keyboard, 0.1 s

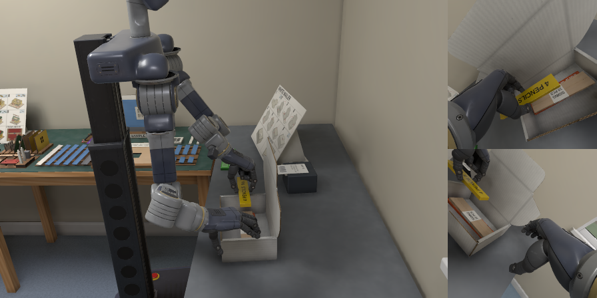R 0 613 815, 31 94 14, 86 -34 37, 83, tips 15 -2 124, 21 96 125, 4 96 125, -12 96 122, -27 93 108. L 33 614 1082, 2 100 0, -100 2 -2, 17, tips 15 -24 124, 15 -67 125, 7 -45 63, -10 -43 56, -22 -42 51. Base. Camera 749, -2 40 92, 100 5 0

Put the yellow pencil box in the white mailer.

L> d2 f18 s16 x15
